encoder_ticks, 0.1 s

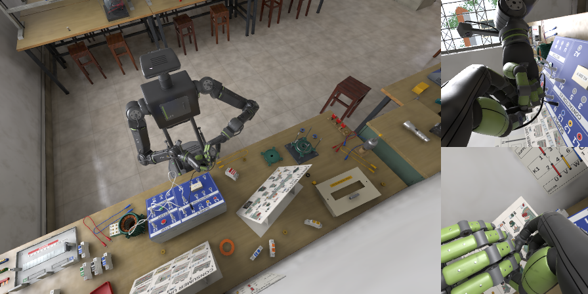R joints 21 15 -38 123 7 -41 101, 471 64 1054, 26 96 -11, 96 -25 11, 0, tips 17 36 106, 20 56 108, 6 45 63, -10 43 56, -22 42 51. L joints 45 47 -36 121 94 -49 -83, 462 62 1068, 72 -48 -50, 46 87 -17, 8, tips 15 -38 124, 21 -65 126, 4 -58 126, -12 -56 122, -28 -58 109. Torso joints 413. Base. Camera 942 -69 2018, -48 18 -86, 43 90 -4
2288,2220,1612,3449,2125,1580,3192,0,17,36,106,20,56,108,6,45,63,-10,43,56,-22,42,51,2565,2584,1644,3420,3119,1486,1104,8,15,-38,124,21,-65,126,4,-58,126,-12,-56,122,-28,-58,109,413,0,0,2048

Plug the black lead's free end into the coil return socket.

2289,2221,1612,3449,2125,1581,3192,0,19,47,100,21,47,102,6,44,64,-10,43,56,-21,42,51,2565,2584,1644,3420,3119,1486,1104,0,17,-56,117,20,-55,123,4,-49,123,-12,-56,122,-28,-57,109,413,0,0,2048
